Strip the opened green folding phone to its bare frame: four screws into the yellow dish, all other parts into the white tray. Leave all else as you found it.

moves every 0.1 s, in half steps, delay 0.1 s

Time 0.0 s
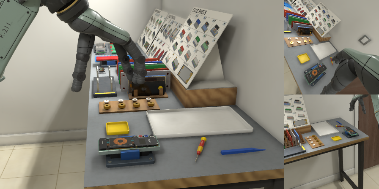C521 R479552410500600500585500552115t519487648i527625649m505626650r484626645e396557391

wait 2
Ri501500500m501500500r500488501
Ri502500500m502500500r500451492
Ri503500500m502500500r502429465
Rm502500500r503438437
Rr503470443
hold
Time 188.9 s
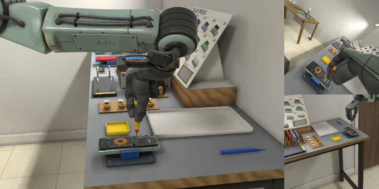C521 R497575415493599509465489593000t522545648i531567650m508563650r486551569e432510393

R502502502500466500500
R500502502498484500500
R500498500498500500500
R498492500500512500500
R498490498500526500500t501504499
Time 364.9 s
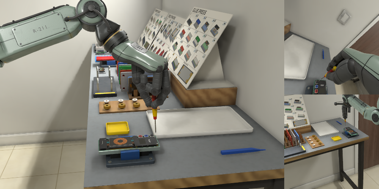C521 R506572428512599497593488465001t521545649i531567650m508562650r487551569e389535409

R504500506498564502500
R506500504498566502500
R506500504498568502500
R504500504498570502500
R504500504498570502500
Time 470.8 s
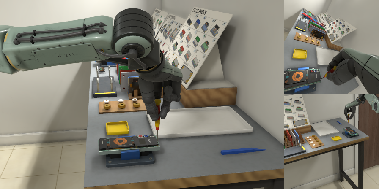C521 R509576417504599511543488590001t521545648i531567651m508563650r486551570e410526394

R504504498500448502500
R502504500500452500500
R502504500500452500500
R502504500500458502500
R502504502500466502500
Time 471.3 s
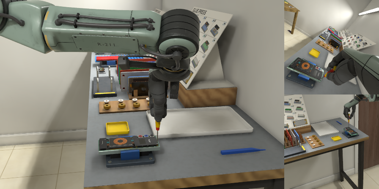C521 R509576417498599512496488599001t521545648i531567651m508563650r486551570e431511391

R502504502500470500500
R502504502500474500500
R500504502500484502500
hold
R500498500498504500500
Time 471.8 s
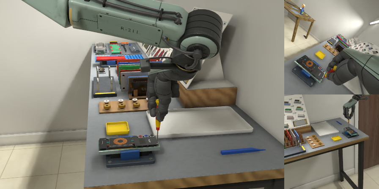C521 R510576417495599512475487596001t521545648i531567651m508563650r486551570e445495391

R498492500498514500500
R496490498500526500500t501505499i498493498m500499500
R496492498500534498500i498494498
R496496500500536498500i498493498
R496498502500538500500
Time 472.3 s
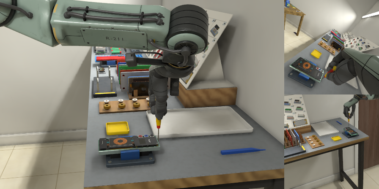C521 R510574417498599511496488599001t521544649i531567651m508562650r486551570e435507391

R496498500500538500500m500501500
R496498500502544500500
R496496500502554500500
R494496502500558500500
R494496504500560498500
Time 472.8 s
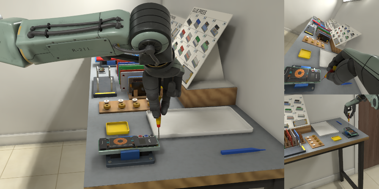C521 R509573417502599512539488591001t521544649i531566651m507563650r486551570e418522392

R496498504500562498500
R496500502500564500500
R496500504498564500500
R496500504498562498500
R498500504498558498500
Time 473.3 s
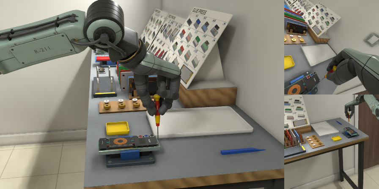C521 R508572418508599508584489553001t521544649i531567651m507563650r486551570e397532397

R498502504498554498500
R498502506498554500500
R500502506500554500500
R500500504498554500500
R500500504498554500500
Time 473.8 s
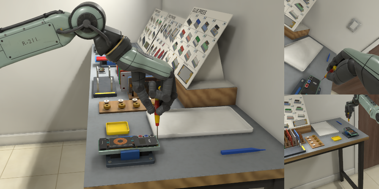C521 R508572418512599503599488503001t521544649i531567651m507563650r486551570e387535402

R500502506498552500500
R500502506498552500500
R502502504498556500500
R504500504498562502500
R502500506498564502500
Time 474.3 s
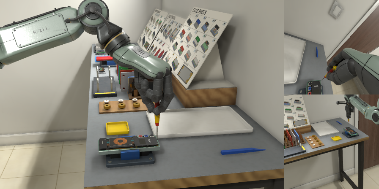C521 R508573419512599497587488453001t521544649i531567651m507563650r486551570e389535407

R504500506498566502500
R504502504498568502500
R504500504498572502500
R504498504498574502500
R506498504500566504500
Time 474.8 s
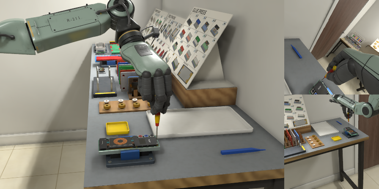C521 R508573420508599490540488409001t521544649i531567651m507563650r486551570e405527418

R504500504500556504500
R502498502500550504500
R502498500500548502500
R504498500500546502500
R504502500500540502500
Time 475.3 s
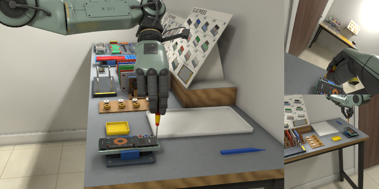C521 R509573420501599488490488401001t521544649i531567651m507563650r486551570e426512426

R502502500500526502500
hold
R498498500500502500500i499494498m501501500
R498498500t501504499i499495498r500499501
hold
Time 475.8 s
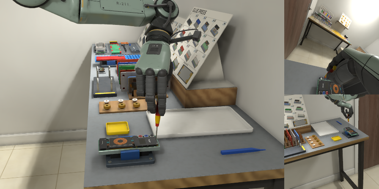C521 R509573420499599488474488404001t521544649i531566651m508563649r486551570e435501428

Rr500499502
hold
R500502500500500498500
R498504500500500494500
R498508500500498492500
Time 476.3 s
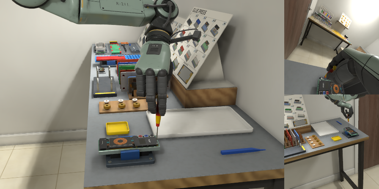C521 R509573420500599488474488404002t521544649i531567651m508563649r486550572e435502428

R498510500
R500510500
R500510500
R500506500
hold
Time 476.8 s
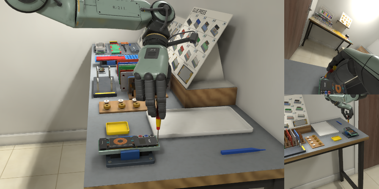C521 R509576420503599488474489404001t521544649i531567651m508563649r486550572e433504428

Rt501505499
Ri498494498m500499500
Rt501506498r500500499
Rr500501498
hold
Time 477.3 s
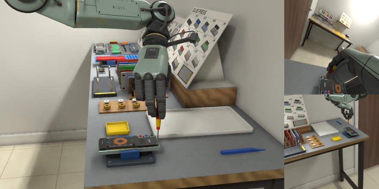C521 R509576420503599488474489404001t521545649i531567651m508563649r486550571e433504428

hold
R500504500500484500500
R498504500500466500500
R494504500500456500500
R494504498500450500500
R496504498500446500500
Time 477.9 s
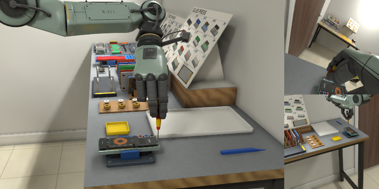C521 R509576420505599489495489401001t522545648i531567651m508562649r486551570e424513426

R496504498500444500500
R496504498500438500500
R494504496500428498500
R494504496500424498500
R494504494500428498500
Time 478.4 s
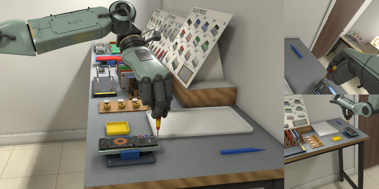C521 R508576420510599494550489414001t522545648i531567651m508562649r486551570e403528417

R496504494500432498500
R498504496500436500500
R498504496500440500500
R498504496500444500500
R498504494502446500500
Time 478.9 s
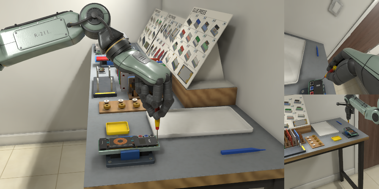C521 R508576419512599500591489460001t522545648i531567651m508562649r486551570e389535407

R500504494502446498500
R502504494502448498500
R502504496500448500500
R502504496500446500500
R500504496502446500500
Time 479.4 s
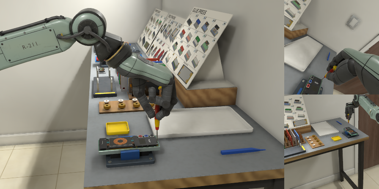C521 R508576418511599506599489509001t522545648i531567651m508562649r486551570e387535402

R502504496502444502500
R504504496500442500500
R504504496500440500500
R504504498500436502500
R504504498502432502500
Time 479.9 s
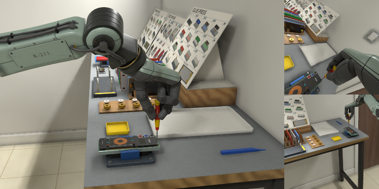C521 R508576418506599511580489559001t522545648i531567651m508562649r486551570e398532397

R504504496502428502500
R504504498500432502500
R506504498500442502500
R504504500500448502500
R502504500500450500500
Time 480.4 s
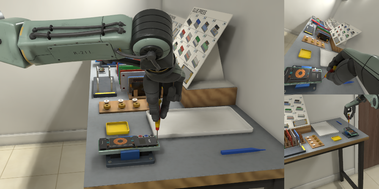C521 R509576417498599512531489594001t522545648i531567651m508562649r486551570e421519392

R502504500500454500500
R504504500500460502500
R504504502500466502500
R500504502500470500500
R498502502498480500500
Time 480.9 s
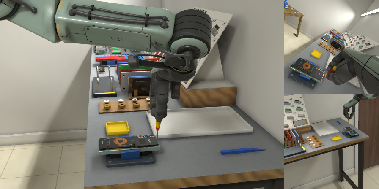C521 R510576417493599511492488599001t522545648i531567651m508562649r486551570e439503391

R498502502498494500500
R500496500500506500500
R500490498500516500500
R498492498500526500500t500505499i499494498m500501500
R496496500500534500500t500504499r500500501
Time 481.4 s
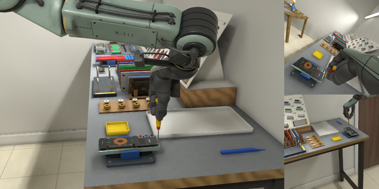C521 R510575417493599511489489599001t522545648i531567651m508562649r486551570e439502391

R494496500500538500500t500505499
R496496500500540500500
R496498500500542500500t501506498r500500499
R496498500500550500500
R496496502500558498500
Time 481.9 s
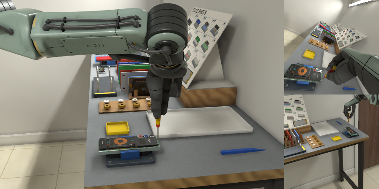C521 R509574417497599512525489596001t521545649i531567651m508563649r486551570e423517391

R494496502500562498500m500499500
R494496502500564500500
R496498502500564500500
R498500504500564498500
R498502504500564498500
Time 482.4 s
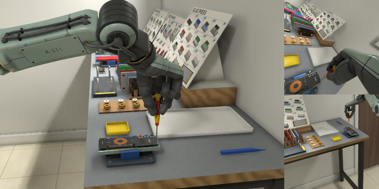C521 R508572417504599512575489566001t521545648i531567651m508563649r486551569e402530396

R496502504498560498500
R496500504498556500500
R498500506498554500500
R500502504498552500500
R500504504498552500500
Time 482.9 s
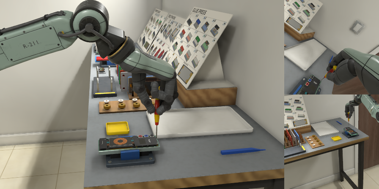C521 R508572418510599508598489515001t521545648i531567651m508563649r486551569e389535401

R500500504498554500500
R500500506498554500500
R500502506498554500500
R502502506498556500500
R504500506498560500500
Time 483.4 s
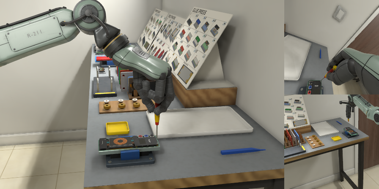C521 R507572419513599502593489465001t521545648i531567651m508563649r486551569e388535406

R502502504498564502500
R502502504498566502500
R504500506498570502500
R506500506500574502500
R506500504500574502500
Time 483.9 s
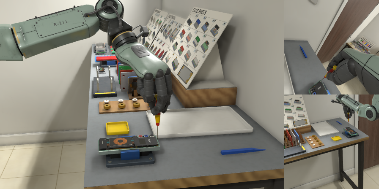C521 R508573420512599494555489417001t521545648i531567651m508563649r486551569e401530415

R504500504498566504500
R504498504500558504500
R504498502500554504500
R502498500500550502500
R502500500500542502500
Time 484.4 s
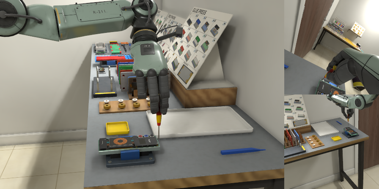C521 R509573420506599489497489401001t521545648i531567651m508563649r486551569e422515425

R502502502500532502500
R500500500500516502500
hold
Rt501505499m500501500
Rt500504499r500500501
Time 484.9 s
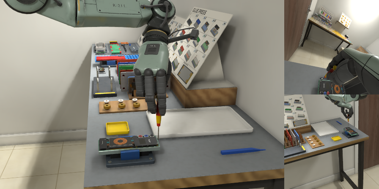C521 R509573420503599487474488404001t521545648i531567651m508563649r486551569e432504428

Rr500499502
hold
R502502502
R500508502
R500512502
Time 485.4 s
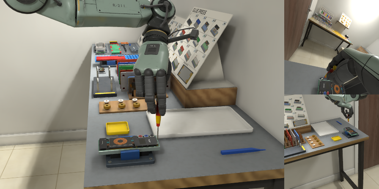C521 R509573420503599487474488404001t521545648i531567651m508563649r486550571e433504428

R500512500
R500510500
hold
hold
R500504500t501505499
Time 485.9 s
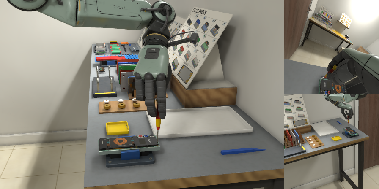C521 R509576420503599487474488404001t521545648i531567651m508563649r486550571e433503428

Ri498494498m500499500
Rt502506498r500501499
Rr500501498
hold
hold
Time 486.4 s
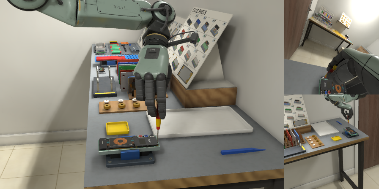C521 R509576420503599487474488404001t521545648i531567651m508562649r486551570e434503428

R500504500500484502500
R498504500500468502500
R494504500500460500500
R494504500500452500500
R494504498500448500500
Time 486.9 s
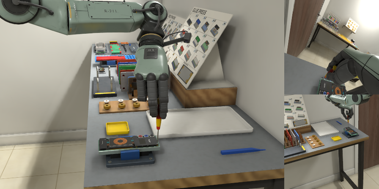C521 R509576420504599488493488401001t522545648i531567651m508562649r486551569e425512426

R494504498498448498500t501506499m501501501
R496502498500442498500
R494502496500434500500
R494502494500428498500
R494502496500428498500
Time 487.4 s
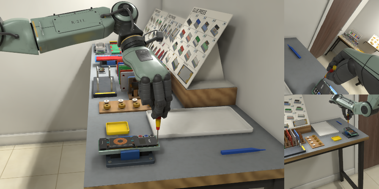C521 R508576420509599492546489412001t522545649i531567651m508562650r486551569e405527418

R496502494500432498500
R498502494500434498500
R498502496500438498500
R498502496500442500500
R498502494502446500500
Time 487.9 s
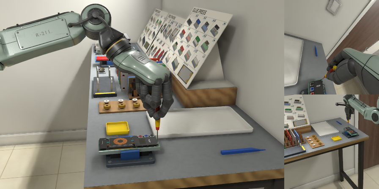C521 R508576419513599499589488456001t522545649i531567651m508562650r486551569e389535407

R498502494502446498500
R500502496502446498500
R500502496500448500500
R502502496500448500500
R502502496502448500500
